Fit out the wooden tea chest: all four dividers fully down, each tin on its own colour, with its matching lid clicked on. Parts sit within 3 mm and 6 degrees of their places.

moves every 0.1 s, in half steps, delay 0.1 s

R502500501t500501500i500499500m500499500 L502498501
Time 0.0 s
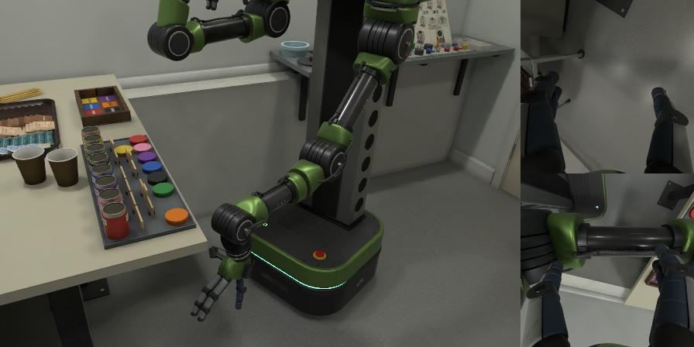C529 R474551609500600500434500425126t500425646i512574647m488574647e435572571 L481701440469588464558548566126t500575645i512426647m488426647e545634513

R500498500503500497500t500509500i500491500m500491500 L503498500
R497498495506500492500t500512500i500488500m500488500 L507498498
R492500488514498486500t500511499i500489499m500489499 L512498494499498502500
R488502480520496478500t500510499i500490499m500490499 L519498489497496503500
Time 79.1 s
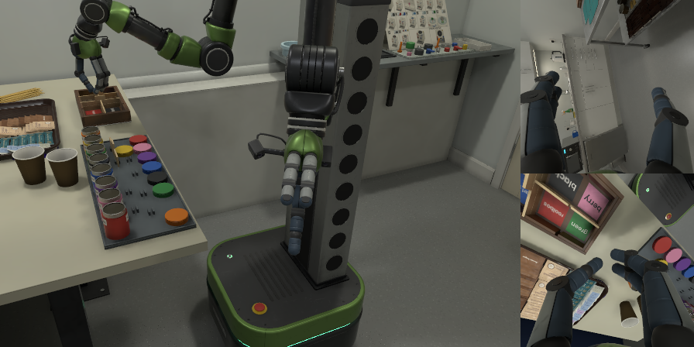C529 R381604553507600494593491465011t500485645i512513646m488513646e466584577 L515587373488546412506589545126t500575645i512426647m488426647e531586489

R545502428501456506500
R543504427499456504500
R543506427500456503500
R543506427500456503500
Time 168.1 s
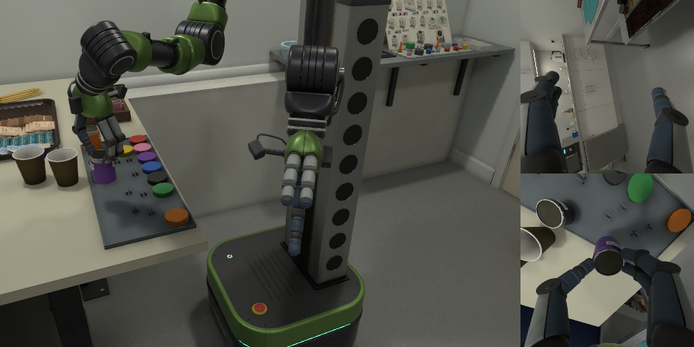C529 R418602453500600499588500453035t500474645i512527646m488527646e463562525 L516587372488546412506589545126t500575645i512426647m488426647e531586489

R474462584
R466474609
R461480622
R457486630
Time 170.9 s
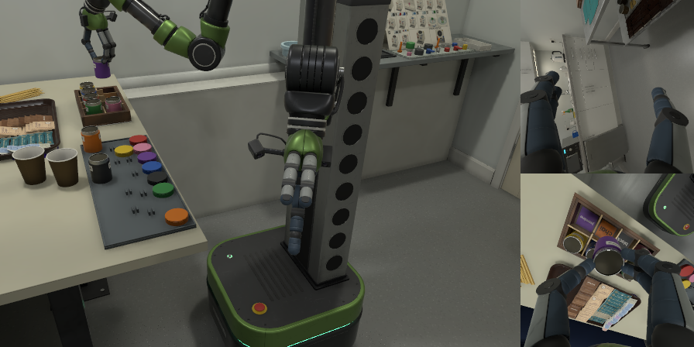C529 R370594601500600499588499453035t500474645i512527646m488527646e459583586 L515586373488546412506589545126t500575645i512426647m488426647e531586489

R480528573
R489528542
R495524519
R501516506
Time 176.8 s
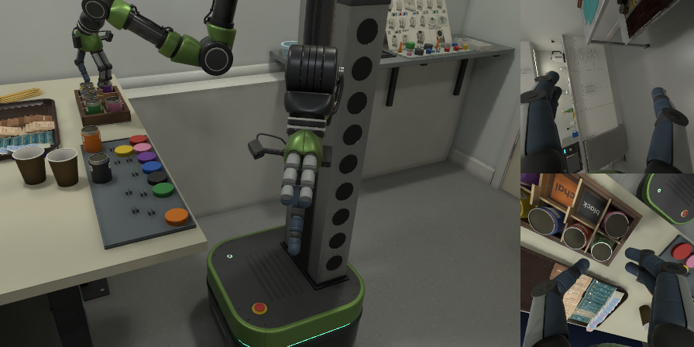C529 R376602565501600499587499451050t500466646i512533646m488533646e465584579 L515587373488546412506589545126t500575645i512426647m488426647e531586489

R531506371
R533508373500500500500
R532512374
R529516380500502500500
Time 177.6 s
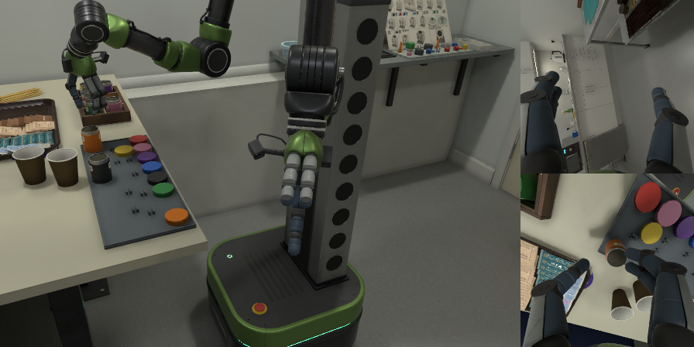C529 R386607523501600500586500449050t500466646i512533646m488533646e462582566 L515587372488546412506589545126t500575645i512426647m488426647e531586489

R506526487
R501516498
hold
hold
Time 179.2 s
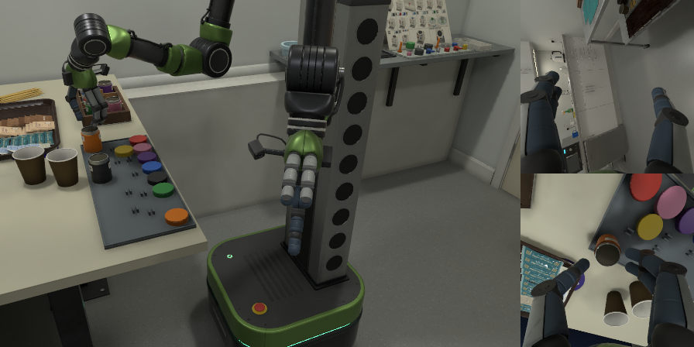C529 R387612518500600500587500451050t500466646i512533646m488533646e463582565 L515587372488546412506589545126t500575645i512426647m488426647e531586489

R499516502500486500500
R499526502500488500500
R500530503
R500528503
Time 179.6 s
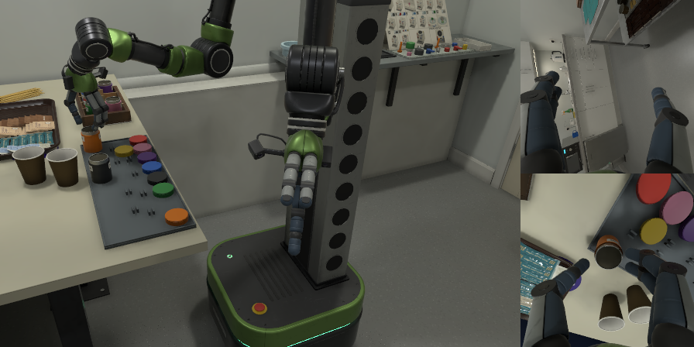C529 R386616518500600500591500458050t500466646i512533646m488533646e464582566 L515587373488546412506589545126t500575645i512426647m488426647e531586489

R500520503
R502514501
hold
hold
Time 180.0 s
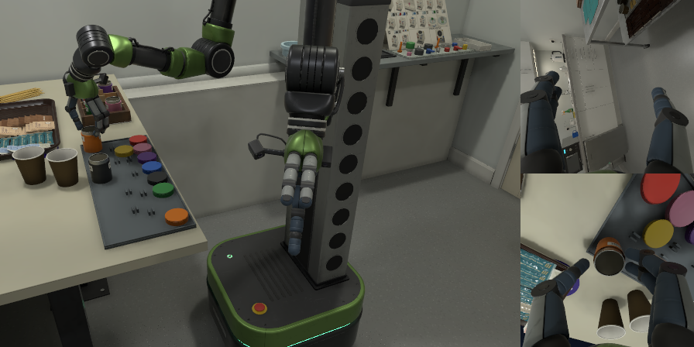C529 R386619518500600500591500458050t500466646i512533646m488533646e465583567 L515587373488546412506589545126t500575645i512426647m488426647e531586489

hold
Rt500504500i500496501m500496501
Rt500511500i500489501m500489501
Rt500504499i500497500m500497500
Rt500511497i500492498m500492498
R500498503t500505498i500497498m500496498
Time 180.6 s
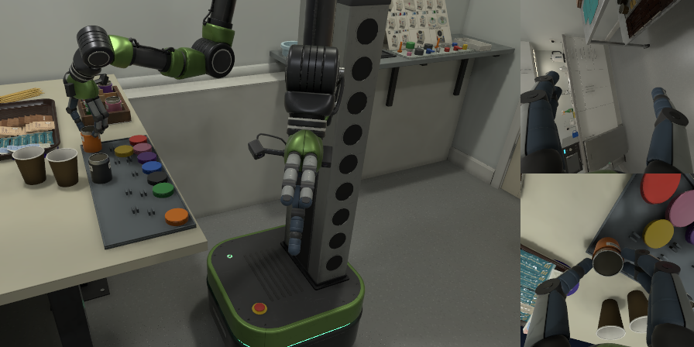C529 R386619518500600500591500458040t500471646i512528647m488529647e465583567 L515587373488546412506589545126t500575645i512426647m488426647e531586489

R500490503t500505499i500496499m500495499
R502480501t500505499i500496499m500495499
R502460501t500506499i500495499m500494499
R502442501t500507499i500494499
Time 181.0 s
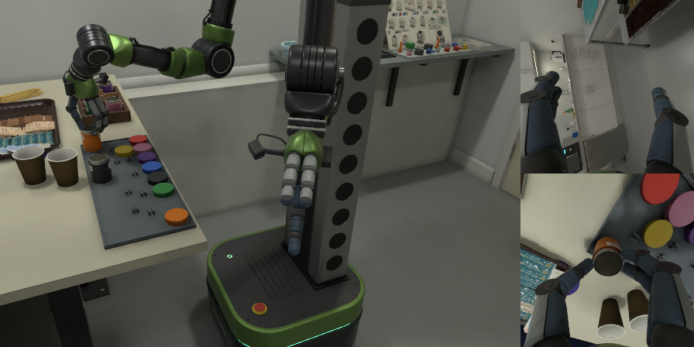C529 R386618519500600500591500458037t500473645i512527646m488528646e465583567 L515587373488546412506589545126t500575645i512426647m488426647e531586489

R500418500t500508499m500493499
R500406503t500509498i500493499m500492499
R500408510t500510497i500492498m500491498
R497420523t500511497i500491498m500490498
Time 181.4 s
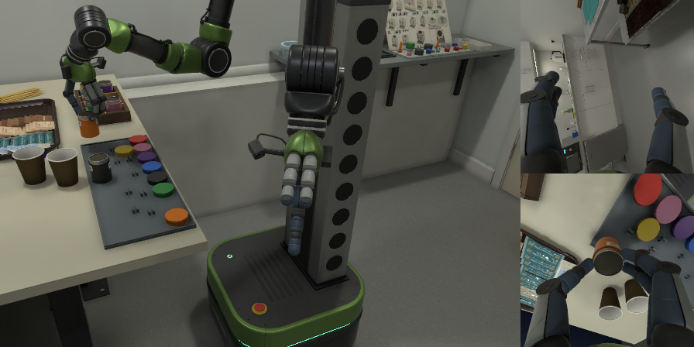C529 R386606518500600500591500458037t500473645i512527646m488528647e462582565 L515587373488546412506589545126t500575645i512426647m488426647e531586489

R491438549
R487454577t500513496i500489497m500488497
R482468606
R478478623t500514496i500488497m500487497
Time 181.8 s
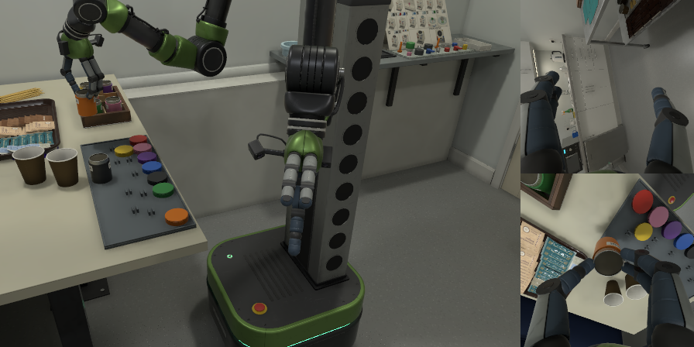C529 R385594525500600500591500458036t500474645i512526646m488527647e460581565 L515587372488546412506589545126t500575645i512426647m488426647e531586489

R476484632
R476488635t500515495i500487496m500486496
R479492635
R478496633
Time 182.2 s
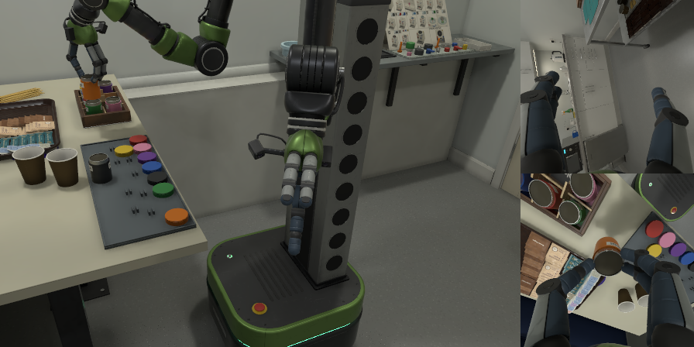C529 R381591547501600500591499458035t500474645i512526646m488527647e461583572 L515587373488546412506589545126t500575645i512426647m488426647e531586489

R478500633
R476504635
R476506635
R478510633
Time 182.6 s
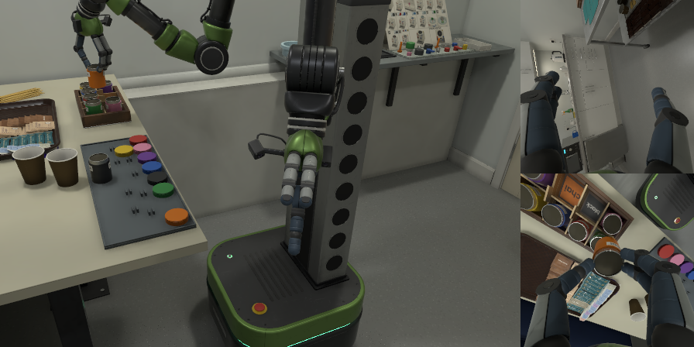C529 R377591570501600500591499458035t500474645i512526646m488527647e462584579 L515587373488546412506589545126t500575645i512426647m488426647e531586489

R480516627
R481522616
R486530594
R489536568500500503500
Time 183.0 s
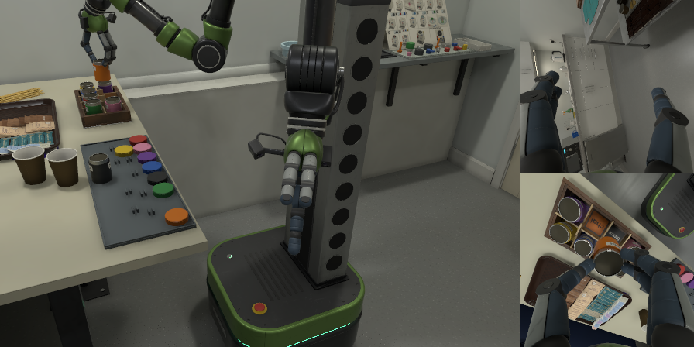C529 R373594593501600500591499458035t500474645i512526646m488527647e462584584 L515586373488546412506589545126t500575645i512426647m488426647e531586489

R494536539
R499528517
R502516504
hold
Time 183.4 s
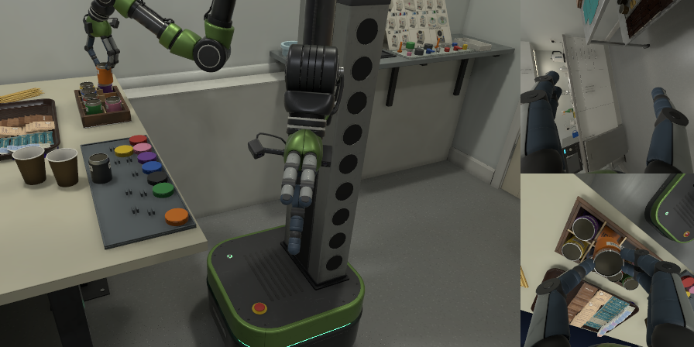C529 R371600602500600499591500458035t500474645i512526646m488527647e463584586 L515586373488546412506589545126t500575645i512426647m488426647e531586489

hold
hold
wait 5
R503502500497500497500
R503508500495500496500
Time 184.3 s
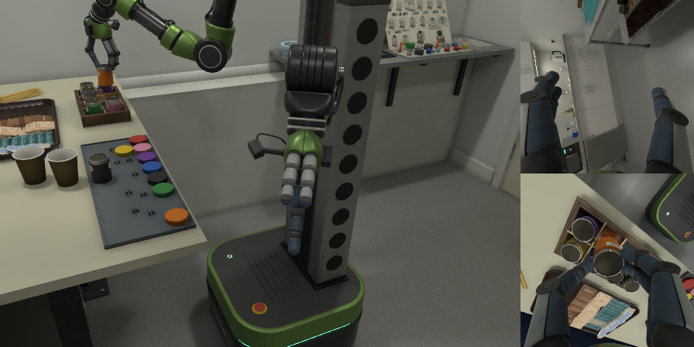C529 R372601602500600500591500458035t500474645i512526646m488527647e464584586 L515586373488546412506589545126t500575645i512426647m488426647e531586489

R503524500495500496500
R503540500497500497500
R503554500
R502556501
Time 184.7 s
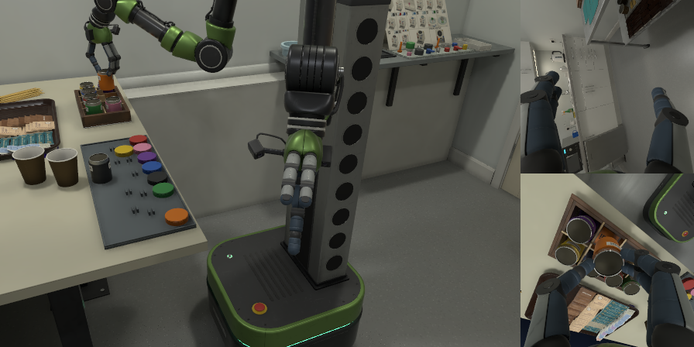C529 R372605601502600497591497458035t500474645i512526646m488527647e465584586 L515586373488546412506589545126t500575645i512426647m488426647e531586489

R502554501
R503548503500500500500
R502538501
R503530500
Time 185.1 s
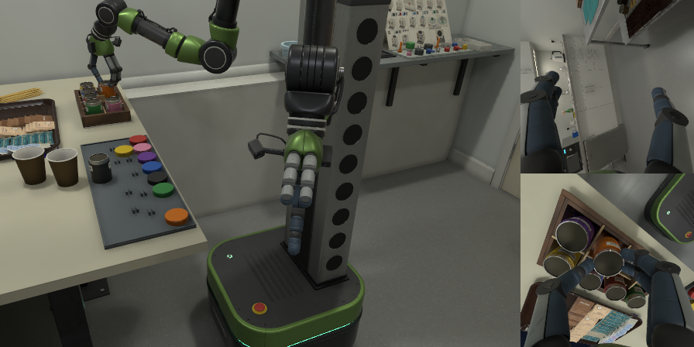C529 R372615602502600497591497458035t500474645i512526646m488527647e468585586 L515586373488546412506589545126t500575645i512426647m488426647e531586489

R503520500
R503512500
R502506501
hold
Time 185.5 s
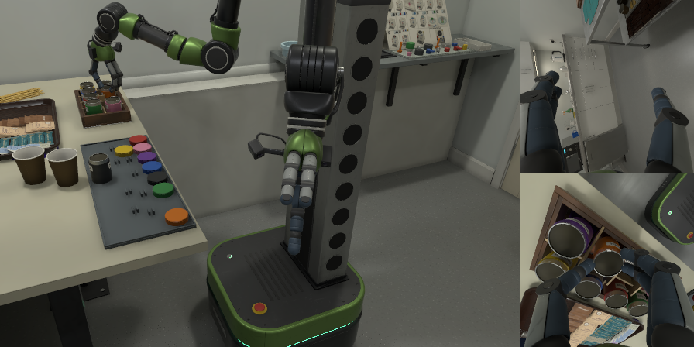C529 R372618602502600497591497458035t500474645i512526646m488527647e469585586 L515586373488546412506589545126t500575645i512426647m488426647e531586489

hold
Rt500511497i500491498m500489497
R502500501t500504499i500497499m500496499
Rt500499500i500501500m500501500
Rt500498500i500502500m500502500
Rt500497500i500503500m500503500
Rt500496500i500504500m500504500
Rt500494500i500505500m500505500
Rm500503500
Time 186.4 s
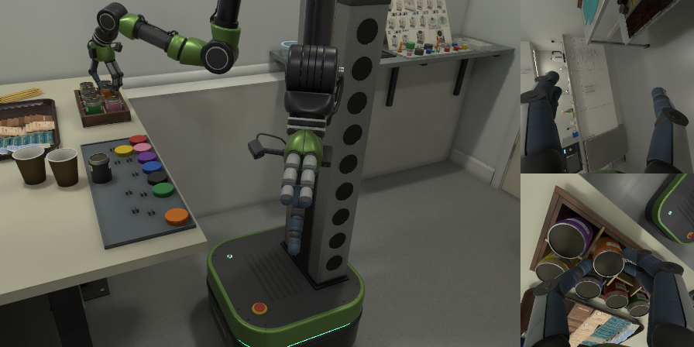C529 R372619602502600497591497458043t500470645i512530646m488531647e469585586 L515587373488546412506589545126t500575645i512426647m488426647e531586489

Rt500497501
hold
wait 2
R500496500
R500488500
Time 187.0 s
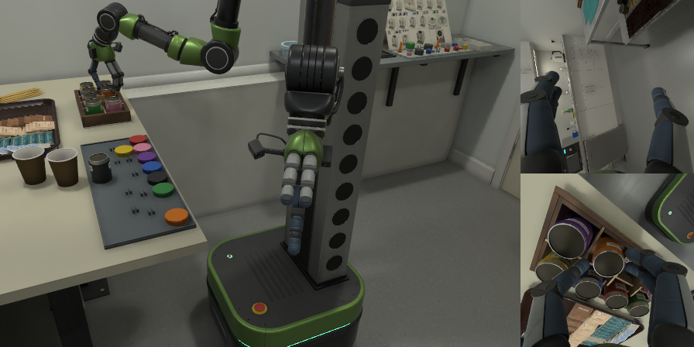C529 R372619602502600497591497458050t500466646i512533646m488533647e469585586 L515586373488546412506589545126t500575645i512426647m488426647e531586489

R502478501
R502460501
R503444497
R508440481
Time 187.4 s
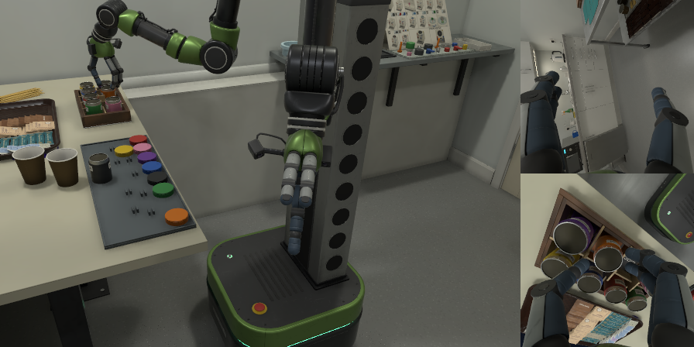C529 R372614602502600497591497458051t500466646i512533646m488533647e468585586 L515586373488546412506589545126t500575645i512426647m488426647e531586489

R513446459
R522458428
R529466400
R535476382500498500500
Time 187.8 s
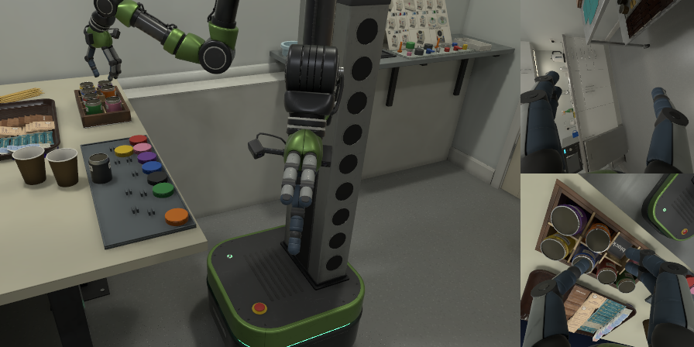C529 R374605593502600497591497458051t500466646i512533646m488533647e467585585 L515586373488546412506589545126t500575645i512426647m488426647e531586489

R537482374
R540488370500498500500
R540490368
R540492368500500500500
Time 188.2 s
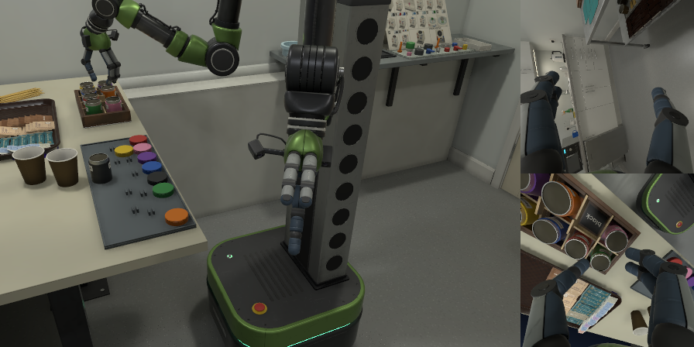C529 R380602571502600498591498459051t500466646i512533646m488533647e470585582 L515587373488546412506589545126t500575645i512426647m488426647e531586489

R538492369500500500500
R538494369500498500500
R538496369500498500500
R540498368
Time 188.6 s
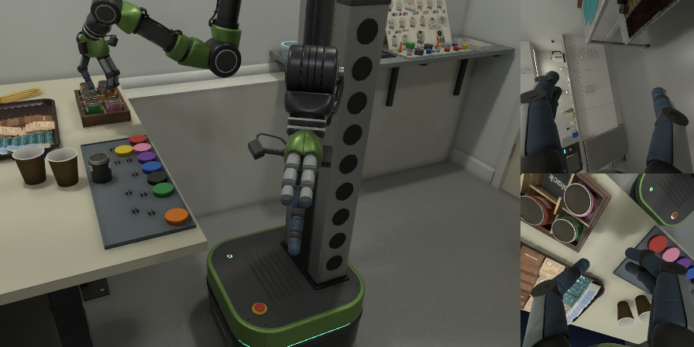C529 R387601548501600499591498460051t500466646i512533646m488533647e470585577 L515587373488546412506589545126t500575645i512426647m488426647e531586489

R538500369
R538502369499498502500
R538504369
R540504370500498500500
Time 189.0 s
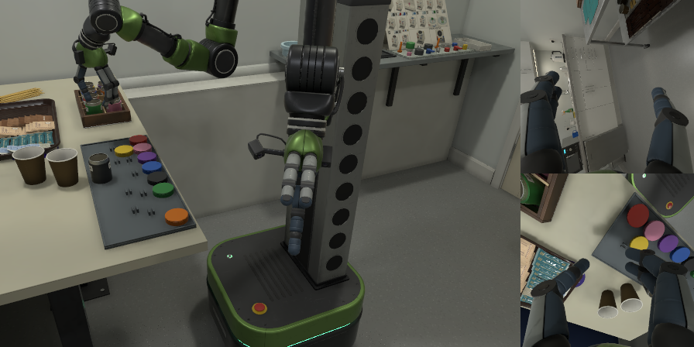C529 R393602525501600499592499460051t500466646i512533646m488533647e467584570 L515587373488546412506589545126t500575645i512426647m488426647e531586489

R538504369
R538508369
R537512371500498500500
R538516376
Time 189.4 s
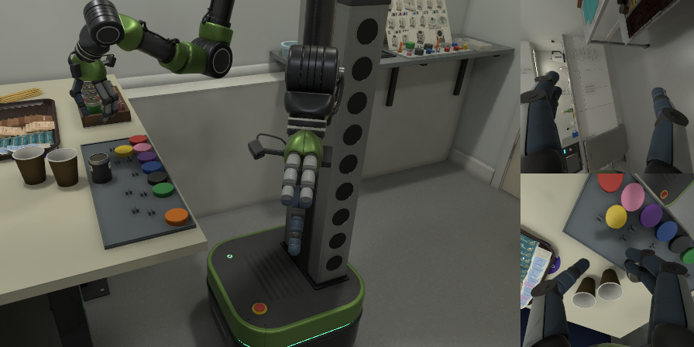C529 R399603501501600500592499461051t500466646i512533646m488533647e464581559 L515587372488546412506589545126t500575645i512426647m488426647e531586489

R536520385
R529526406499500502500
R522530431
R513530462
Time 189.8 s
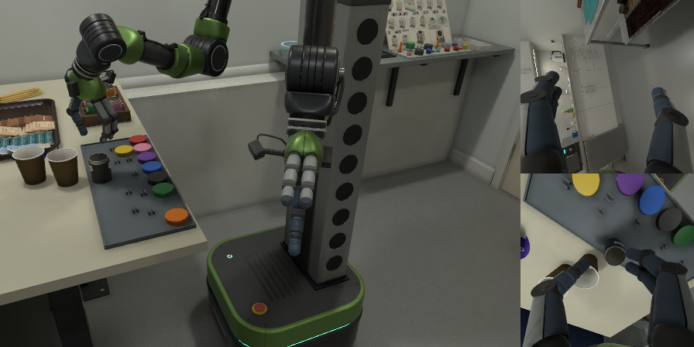C529 R405607482500600500592500461051t500466646i512533646m488533647e462576548 L516587372488546412506589545126t500575645i512426647m488426647e531586489

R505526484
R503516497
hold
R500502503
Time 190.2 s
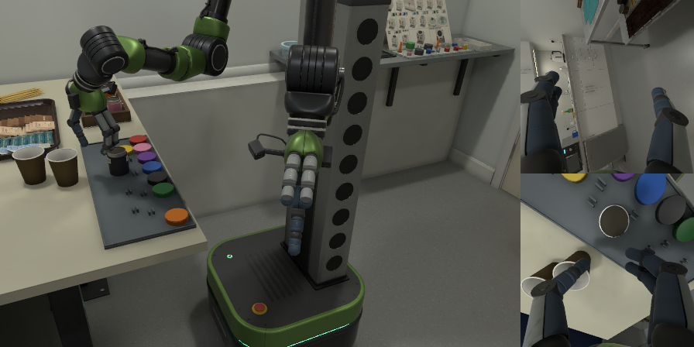C529 R406611478500600500592500461051t500466646i512533646m488533647e463575545 L516587372488546412506589545126t500575645i512426647m488426647e531586489

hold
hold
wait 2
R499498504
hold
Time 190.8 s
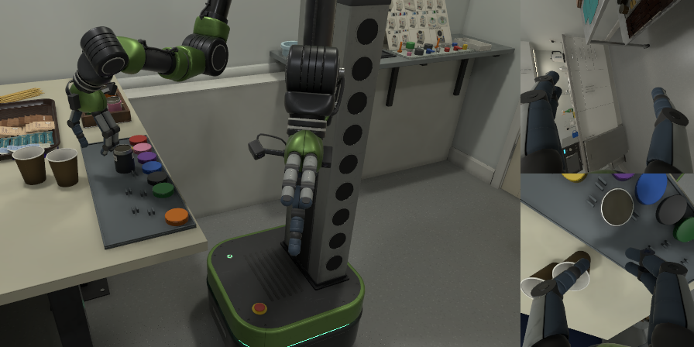C529 R406612478500600500592500461051t500466646i512533646m488533647e463575545 L516587372488546412506589545126t500575645i512426647m488426647e531586489

hold
hold
R502490504
R503482505500498500500
R512470514500496500500
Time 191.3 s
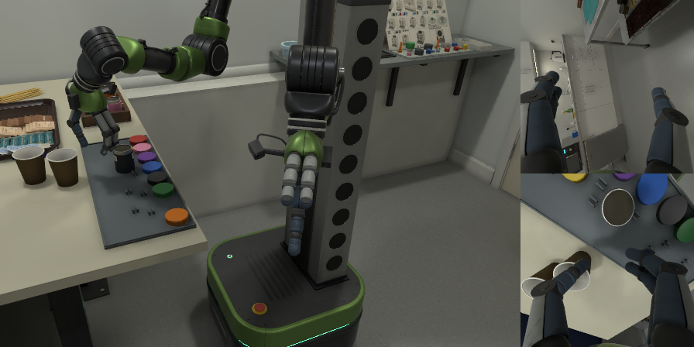C529 R406611478500600500592500461051t500466646i512533646m488533647e463575545 L516587372488546412506589545126t500575645i512426647m488426647e531586489

R522466530500492500500
R538474551500490500500
R551488567500488500500
R548512564500488500500
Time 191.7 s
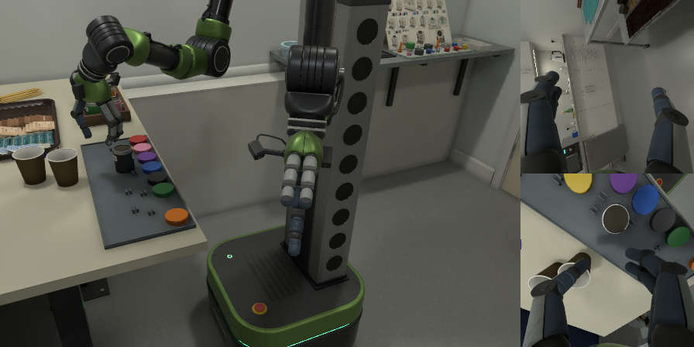C529 R409606482500600500594500465051t500466646i512533646m488533647e465577549 L515587372488546412506589545126t500575645i512426647m488426647e531586489

R538528551500490500500
R522534530
R510528513500496500500
hold
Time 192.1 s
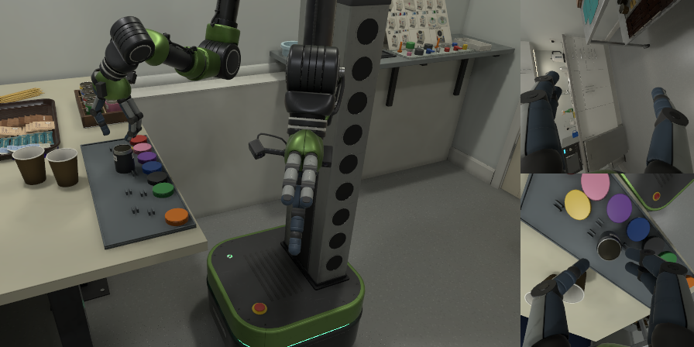C529 R416610492500600500596500471051t500466646i512533646m488533647e471582559 L516587373488546412506589545126t500575645i512426647m488426647e531586489

R502508501
hold
hold
hold
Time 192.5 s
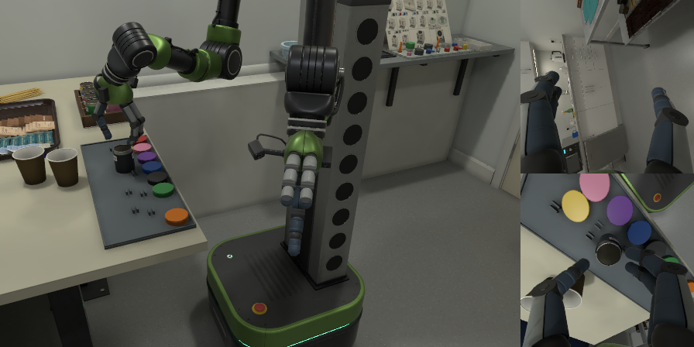C529 R416612492500600500596500472051t500466646i512533646m488533647e471582560 L515587372488546412506589545126t500575645i512426647m488426647e531586489

R502502501
R502508501
R502518501
R502528501
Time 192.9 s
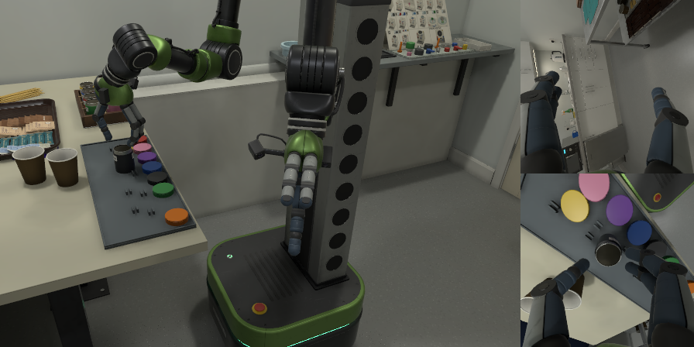C529 R416613492500600500596500471051t500466646i512533646m488533647e472582560 L516587372488546412506589545126t500575645i512426647m488426647e531586489

R500530503
R502528504
R500518503
R502512501
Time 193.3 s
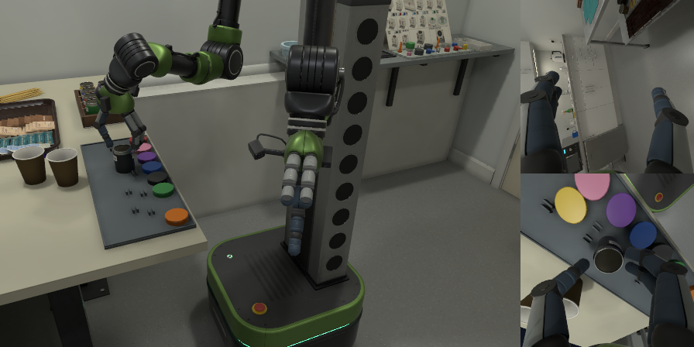C529 R416618492500600500596500471051t500466646i512533646m488533647e472583561 L516587372488546412506589545126t500575645i512426647m488426647e531586489

R502506501
hold
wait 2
Rt500504500i500496501m500496500
Rt500511500i500489501m500489500
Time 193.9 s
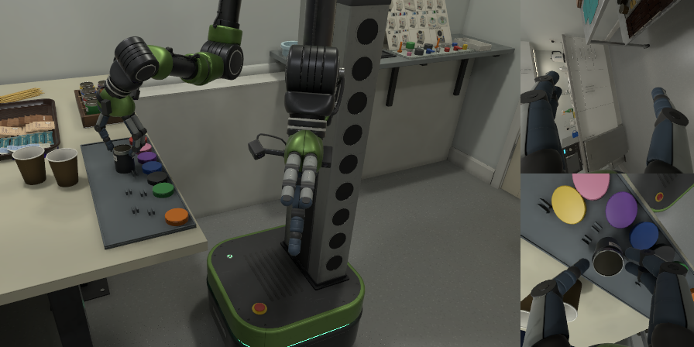C529 R416619492500600500596500471050t500466646i512533646m488533647e472583562 L516587372488546412506589545126t500575645i512426647m488426647e531586489

Rt500504499i500497500m500497500
Rt500502500i500498500m500498500
Rt500505499i500496499m500496499
Rt500507499i500494499m500494499
hold
R500492503t500507499i500495499m500494499
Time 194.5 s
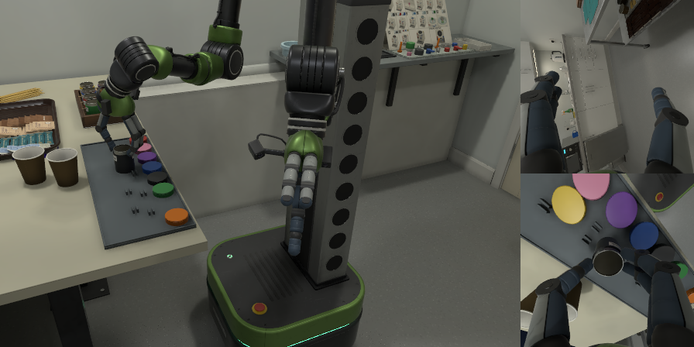C529 R416619492500600500596500471038t500472645i512527647m488528647e472583562 L516587372488546412506589545126t500575645i512426647m488426647e531586489

R500482503t500508498i500494499m500493499
R500462503t500509498i500493499
R502444501i500492498m500491498
R500420500t500510497
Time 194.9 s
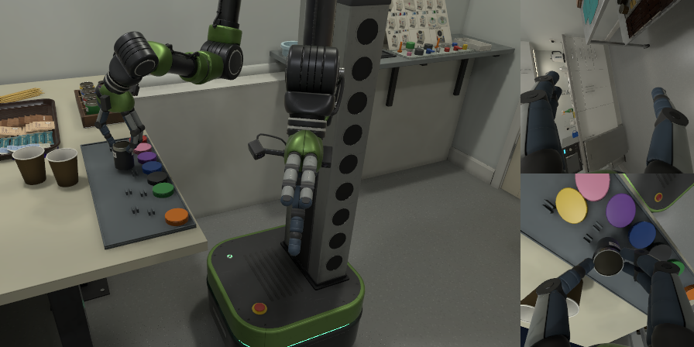C529 R416616492500600500596500472037t500473645i512526647m488528647e472583561 L515587372488546412506589545126t500575645i512426647m488426647e531586489

R500408503
R499408507t500512497i500491498m500490498
R495420516i500490497m500489497
R485438542501500498500t500513496i500489497m500488497
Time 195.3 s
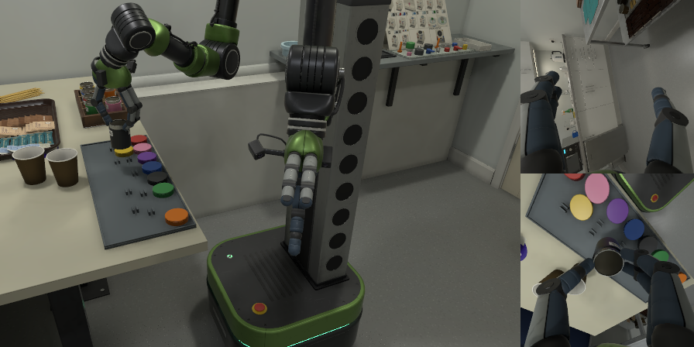C529 R416601492500600499596500471036t500473645i512526647m488527647e470581557 L516587372488546412506589545126t500575645i512426647m488426647e531586489

R475454567
R463468594t500515496i500488497m500487497
R457476611
R454484622t500516495i500487496m500486496
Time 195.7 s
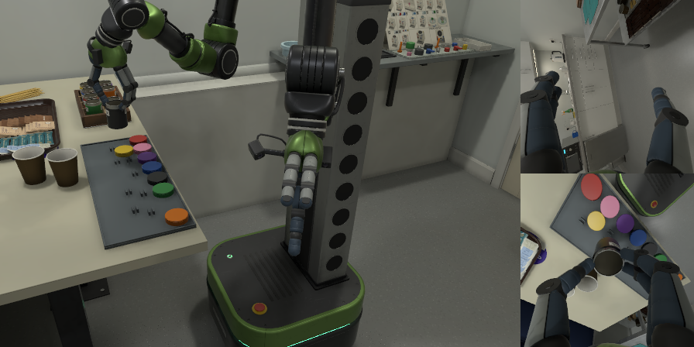C529 R412593504500600500596500472036t500474645i512526647m488527647e469582559 L515587372488546412506589545126t500575645i512426647m488426647e531586489

R452486623
R452490623
R452492623
R452496623
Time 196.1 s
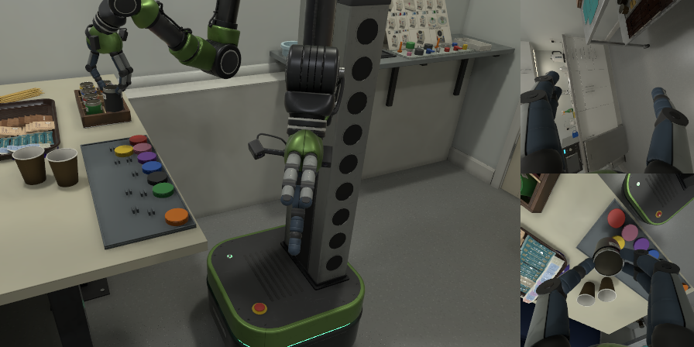C529 R403591525501600500596499472035t500474645i512526646m488527647e470584569 L516587373488546412506589545126t500575645i512426647m488426647e531586489

R452498623
R452500623
R452500623
R452504623
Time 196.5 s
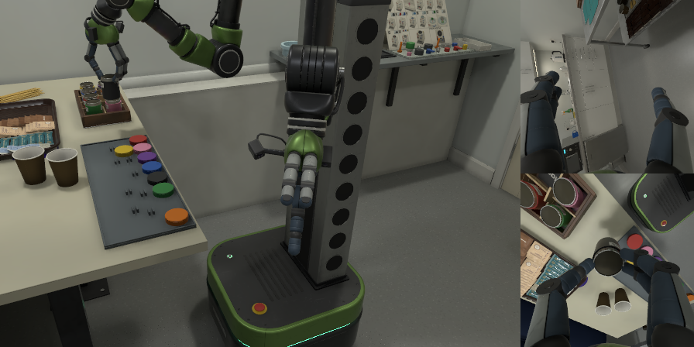C529 R395591546501600500596499472035t500474645i512526646m488527647e471585576 L515587373488546412506589545126t500575645i512426647m488426647e531586489

R452506623
R452508623
R454512622
R456516616
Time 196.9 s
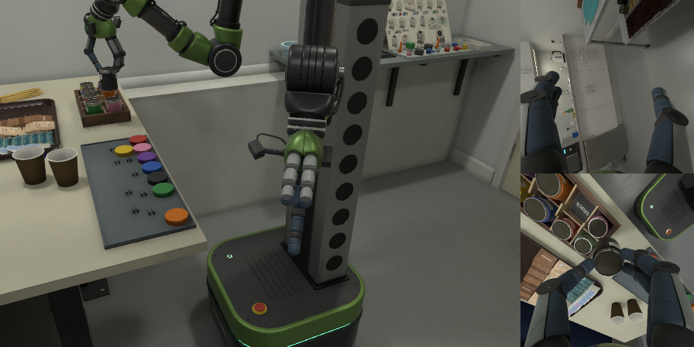C529 R386592568501600500596499472035t500474645i512526646m488527647e471585580 L515587373488546412506589545126t500575645i512426647m488426647e531586489

R459522606
R468528585
R477534561
R490532535
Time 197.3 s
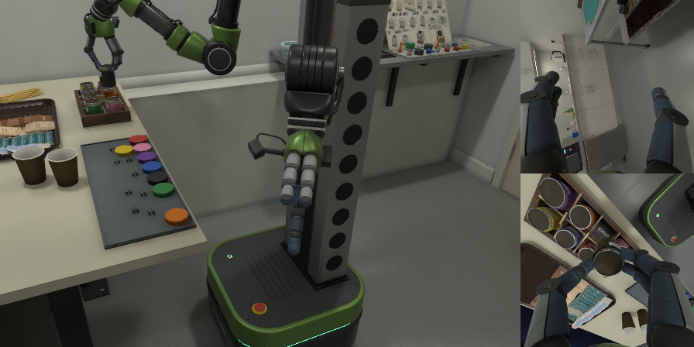C529 R379596585501600500596499472035t500474645i512526646m488527647e469585583 L515586373488546412506589545126t500575645i512426647m488426647e531586489

R497526516
hold
hold
R500500500
